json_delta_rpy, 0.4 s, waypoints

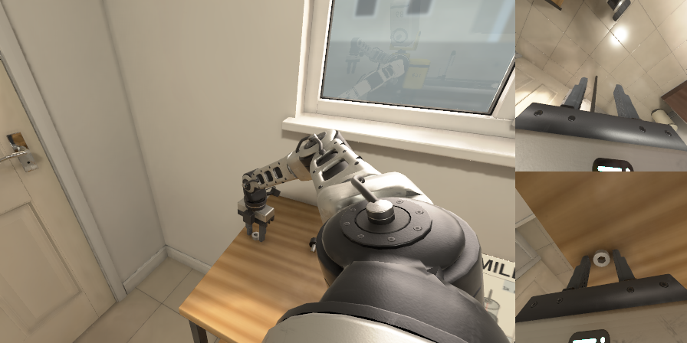R 365 -601 804, -1 0 -100, -99 16 1, 41. L 351 250 1138, 0 0 -100, -50 87 0, 49. Base. Head -62 29. Camera 83 -80 1375, 41 -77 -49, -88 -47 0

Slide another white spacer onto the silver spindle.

{"right": {"position": {"x": 0.0, "y": -0.2, "z": 4.0}, "rotation": {"roll": 0.0, "pitch": 0.0, "yaw": 0.2}, "grip": 0.01}}
